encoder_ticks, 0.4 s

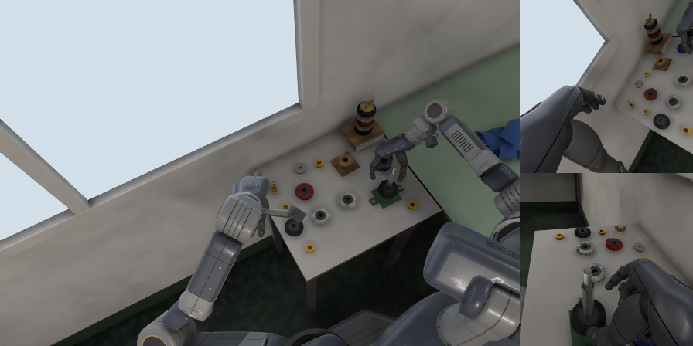R joints 56 55 -68 64 95 -89 -45, 471 -246 81, -41 28 -87, 57 82 0, 41, tips 15 7 124, 15 83 125, 6 45 63, -10 42 56, -22 42 51. L joints 48 82 -51 113 78 -96 27, 442 147 339, 0 0 -100, -87 50 0, 96, tips 15 12 123, 21 -106 124, 4 -106 125, -13 -107 122, -28 -104 102. Torso joints 536. Base. Camera 36 242 1247, 47 -12 -87, -44 -89 -11
2685,2670,1275,2772,3130,1030,1540,41,15,7,124,15,83,125,6,45,63,-10,42,56,-22,42,51,2593,2981,1464,3334,2930,951,2354,96,15,12,123,21,-106,124,4,-106,125,-13,-107,122,-28,-104,102,536,0,0,2048

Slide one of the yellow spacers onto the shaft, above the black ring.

2583,2700,1301,2740,3098,1174,1672,46,15,5,124,15,88,125,6,43,73,-10,40,64,-22,40,57,2593,2981,1464,3334,2931,951,2354,96,15,12,123,21,-106,124,4,-106,125,-13,-107,122,-28,-104,102,535,0,0,2048
